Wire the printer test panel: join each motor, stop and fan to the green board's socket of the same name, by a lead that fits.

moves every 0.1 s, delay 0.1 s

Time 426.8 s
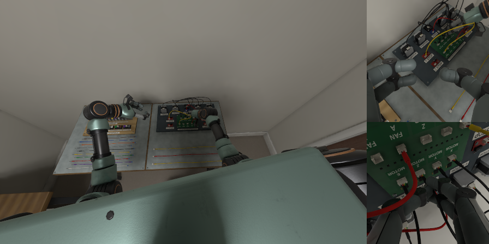C559 R514688376461578548411454501000t500501644i512506648m488503646e554627271 L448636349554567551569499427029t500524629i512477630m488477630e432626246

Ri500488495
hold
Rt500504497i500491495m500496498
Rt500494500i500500497m500504500
Rt500484501i500509498m500512501
Rt500482502i500512499m500514501
Rt500481502i500513500
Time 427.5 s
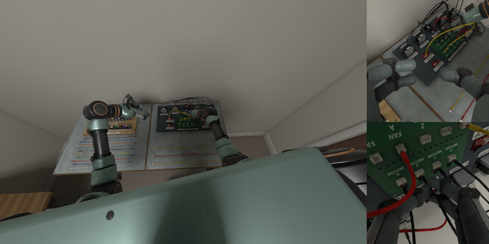C559 R514688376461578548411454501000t500494644i512509646m488507646e554627271 L448636349554567551569499427029t500524629i512477630m488477630e432626246

Rt500485501i500508500
Rt500488500i500503500
Rt500490501
Ri500499500m500501500
hold
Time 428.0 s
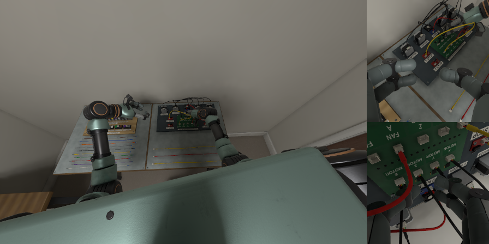C559 R513688376461578548411454501020t500480644i512518646m488517646e554627271 L448636349555567551569499427029t500524629i512477630m488477630e432626246

Rt500494502
Rt500495502
R503495496500497500500
R503486491500493500500t500496502
R503478489500490501500t500498501
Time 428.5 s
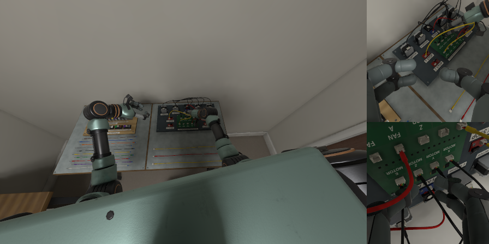C559 R514686375460578547411455499023t500477646i512517646m488517646e554627271 L448636349555567551569499427029t500524629i512477630m488477630e432626246

R503476488500489501500t500502500
R504473490500489500500t500505499
R506471493500489500500t500505499
R507470495500489500500t500504499
R508469495500490500500
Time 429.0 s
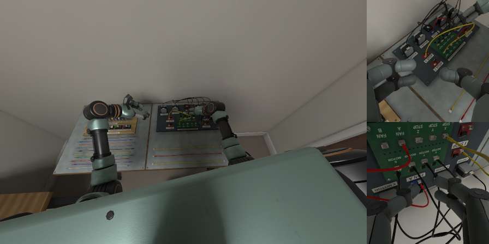C559 R516673370451578539413454482020t500480646i512517646m488517646e560627269 L448636349554567551569499427029t500524629i512477630m488477630e432626247

R507468496500492500500
R504468498500495500500
R502466499
R501466498
R501476498
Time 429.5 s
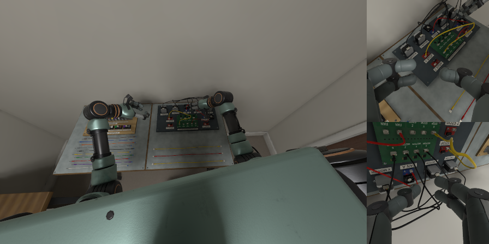C559 R518657369448578534415455474019t500481645i512517646m488517646e566626272 L448636349554567551569499427029t500524629i512477630m488477630e432626246

R500488498
hold
hold
hold
hold
R499484504499497499500 L497506497499500502500t500496500i500504500m500505500
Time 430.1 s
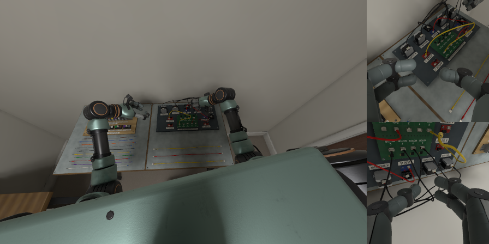C559 R518652369448578534415454474019t500481645i512517646m488517647e567626273 L448636349554567551569499427029t500524629i512477630m488477630e432626246

R498472511499493498500 L494514494497500505500t500491500i500510500
R496476519499488497500 L490526490494500509500t500496500
R493491523498484497500 L487534487492500512500t500497500i500504500m500505500
R491496523498482497500 L486537484492501513500t500499500i500503500m500505500
R491496520498482498500 L486534483492501513500t500498500
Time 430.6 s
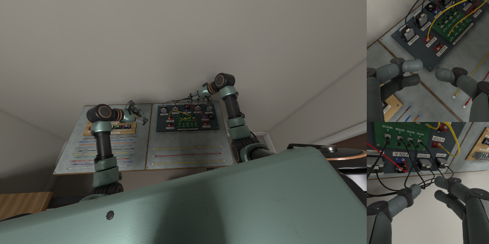C559 R516645377445581522420457459019t500481645i512517646m488517647e564621287 L443648345545578544568502427017t500518629i512485630m488483630e433627245

R490493516499481499500 L486531481491501512500t500497500
R489491513499482500500 L486529480491502512500t500499499
R489488510499482501500 L486528480491502511500t500495497i500505498m500505498
R489487508499482502500 L487526480492502511500t500499499i500501500m500501500
R489484507500482503500 L487525479491502511500t500495498i500504498m500504498
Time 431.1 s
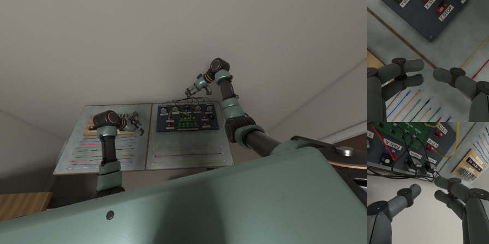C559 R510641384442581501437456436019t500481645i512517646m488517646e557609304 L436665335528591530565505424009t500514628i512488630m488488630e436628241

R489482505500482504500 L487523478491503511500t500501502i500498501m500498501
R489480502500483505500 L487520479491503510500
R488478500500482505500 L488520477491503509500
R489477498501483506500 L488519477491503509500
R489475496501483506500 L488517477491503509500
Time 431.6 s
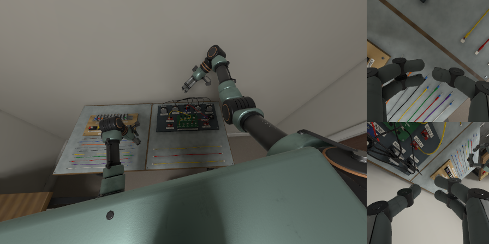C559 R504632386438576481464451420019t500481645i512517646m488517647e552594317 L429677323512598514560503420010t500514629i512487630m488487630e439628238

R490474495501483507500 L489516477491503509500
R491474494500484507500 L490514478491503508500
R495483494500490504500 L493508485494501506500
R498493496
hold
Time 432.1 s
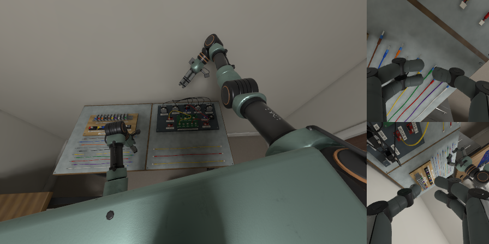C559 R500621384438571467489450414019t500481645i512517646m488517647e548579324 L424684314500600500557500418010t500514630i512487630m488487630e441629236

hold
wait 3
R500499497
hold
hold
hold
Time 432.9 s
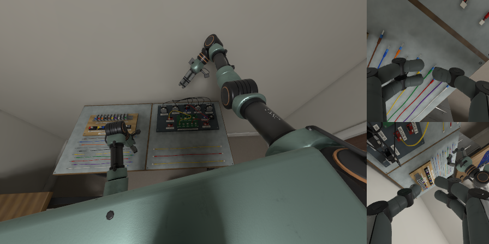C559 R500621384438571467489450414019t500481645i512517646m488517647e548580324 L424684314500600500557500418010t500514630i512487630m488487630e441629236

B499499497
B495496487
B489493473
B483489459
R506497495 B478485448
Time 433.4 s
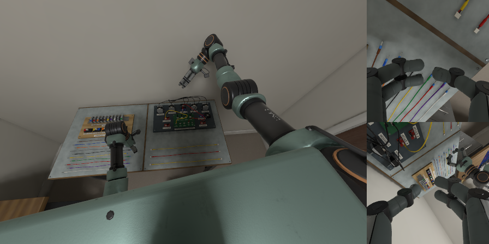C559 R500621383438571467489450414019t500481645i512517646m488517647e547579324 L424684313500600500557500418010t500514630i512487630m488487630e442629234

B474482437
B471481430
B469480425
B468480422
B468480422
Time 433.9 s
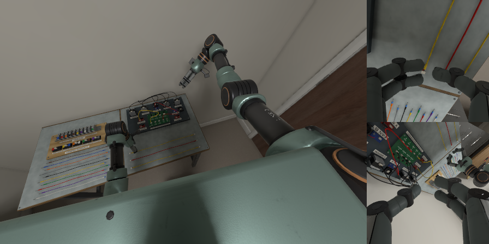C559 R500621383438571467489450414019t500481645i512517646m488517647e543580326 L424684314500600500557500418010t500514630i512487630m488487630e439629235

B469481426
B472482431
B476484441
R498499498500500500500 B481487452
B486490465
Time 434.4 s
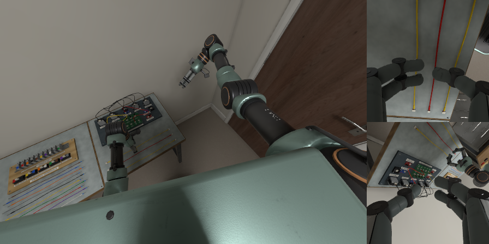C559 R500621384437570467489450414019t500481645i512517646m488517647e544580326 L423683314499600500557500418010t500514630i512487630m488487630e439629236

B492495480
hold
hold
hold
hold
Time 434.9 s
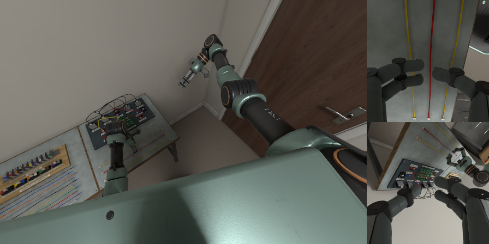C559 R500621384437570467489450414019t500481645i512517646m488517647e548579324 L424684314500600500557500418010t500514630i512487630m488487630e441629236

L502499498
hold
hold
hold
hold
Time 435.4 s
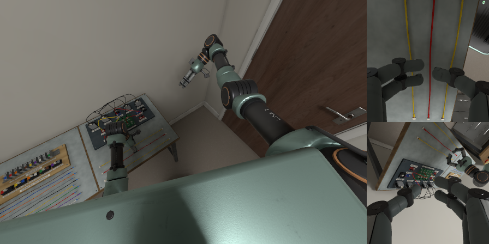C559 R500621384437570467489450414019t500481645i512517646m488517647e548580324 L424684314500600500557500418010t500514630i512487630m488487630e441629236

L508514504
L516528508500501500500
L520533508
L517528506500501500500
L511523503
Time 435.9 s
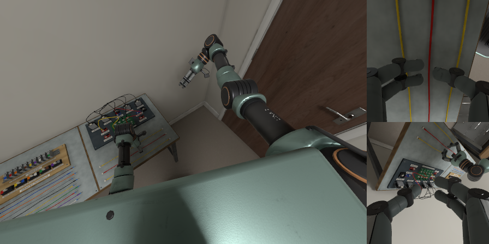C559 R500621384437570467489450414019t500481645i512517646m488517647e548580324 L430695317500600500556500417010t500514630i512487630m488487630e445628239

L504517501
L500514499
L499513499
L499508499
hold
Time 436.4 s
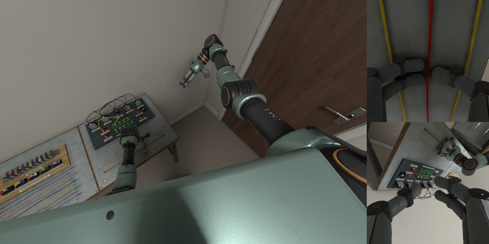C559 R500621384437570467489450414019t500481645i512517646m488517647e548580324 L432703318500600500556500417010t500514630i512487630m488487630e446628241

L500500499
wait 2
L500501499
L500502499t500495500i500504500m500504500
L500503499
R500499498 Lm500505500
Lt500496501i500504501m500504501
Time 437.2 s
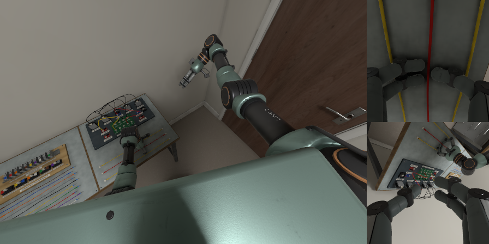C559 R500621384437570467489450414019t500481645i512517646m488517647e548580324 L431704318500600500556500417006t500512629i512489630m488489630e446628242

Li500504501m500504501
Lt500497501i500504501m500504501
L501504497t500496500i500505500m500505500
Lt500496500i500505500m500505500
Lt500496500i500505500m500505500
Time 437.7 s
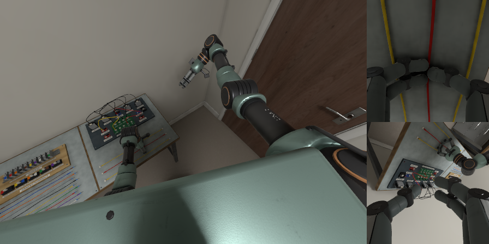C559 R500621384437570467489450414019t500481645i512517646m488517647e548580324 L431704319500600500556500417000t500508629i512493631m488493631e446628242

L501503496t500496500i500505500m500505500
Lt500496500i500505500m500505500
Lt500497498i500503498m500503498
Lt500491494i500508495m500508495
Lt500486488i500513491m500513491
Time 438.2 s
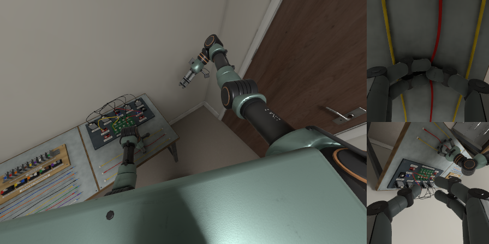C559 R500621384437570467489450414019t500481645i512517646m488517647e548580324 L431703319500600500556501417000t500506631i512496632m488495632e446628242

L501503497t500485488i500514491m500514491
hold
hold
L500503497
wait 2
Rt500502500i500499500m500498500 L501500497
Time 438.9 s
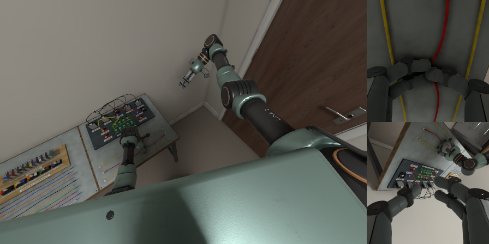C559 R500621384437570467489450414019t500481645i512517646m488517647e548580324 L431704318500600500556500417000t500506629i512496631m488496631e446628242

Rt500505498i500497499m500496499 L500496497
Rt500502500i500499500m500499500 L500493499500500499500
Rt500499500m500501500 L499489501501500498500
Rt500498501 L498485504501500496500
L496479508502500493500
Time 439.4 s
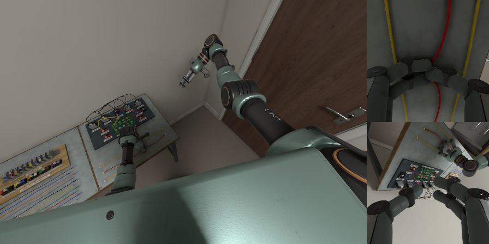C559 R500621384437570467489450414016t500483645i512516646m488516646e548580324 L431701318502600501556499417000t500506630i512496631m488497631e446628241

L494468513504501489500
L493459516506503485500
L494452517506505483500
L496447515506507483500
L497445510507508484500
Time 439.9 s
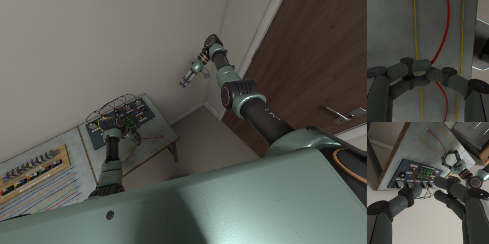C559 R500621384437570467489450414017t500482645i512516646m488517646e548580324 L429682326525597508551494414000t500506630i512496631m488497631e435627243

L499444507507510485500
L501446504506512486500
L503447505507513487500
L506452508508514487500
L509455512508514487500
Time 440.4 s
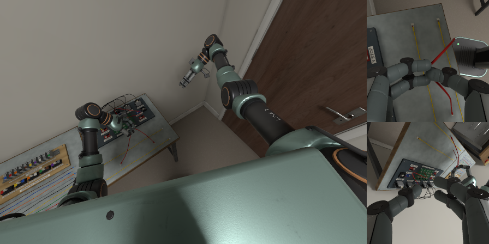C559 R500621384437570467489450414017t500482645i512516646m488517646e548580324 L430654330549586512532495405000t500506630i512496631m488497631e420623247

L511458518509514487500
L513461522509513488500
R501499497 L516464527510512488500
L519466530510511488500
L523466533511511487500
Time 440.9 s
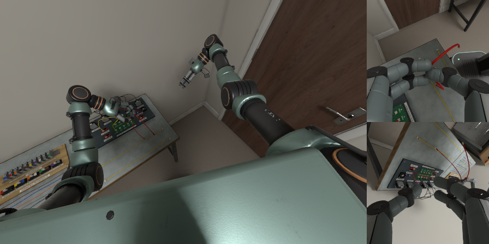C559 R500621383437571467489450414017t500482645i512516646m488517646e548580323 L437633341569571510508506401000t500506630i512496631m488497631e416616260

R501498497 L525467534511510488500
L529467534512510489500
L530467532511510489500
R501499497 L532465529511509490500
R501499496 L533464527511509490500
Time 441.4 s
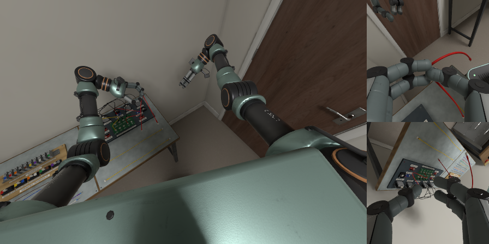C559 R500621383437571467489450414017t500482645i512516646m488517646e548581323 L451616359584553508493525403000t500506630i512496631m488497631e421605277

L534464524511509491500
L535464520510509491500
R501498497 L536463517510509492500
L538461515511510492500
L538461511510510492500
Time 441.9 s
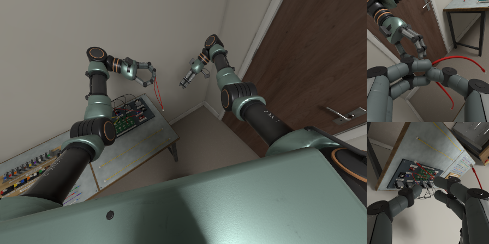C559 R500621383437571467489450414017t500482645i512516646m488517646e549582322 L469597371592538501483544412000t500506630i512496631m488497631e429591291

L540461508510509493500
R500498496 L540461505510509493500
L538464501509509494500
L525476499506506496500
hold
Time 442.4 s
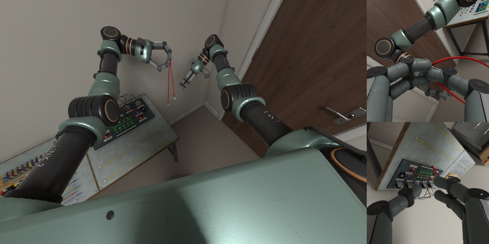C559 R500621382437570467489450414017t500482645i512516646m488517646e549583322 L489579374596528490475561425000t500506630i512497631m488497631e438573300

L499498497
Lt500485488
hold
hold
L501499497
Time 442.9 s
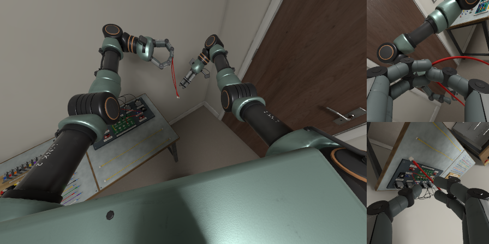C559 R500621382437570467489450414017t500482645i512516646m488517646e549582322 L490578375596527490475562425000t500506630i512497631m488497631e439571300

hold
hold
hold
hold
hold
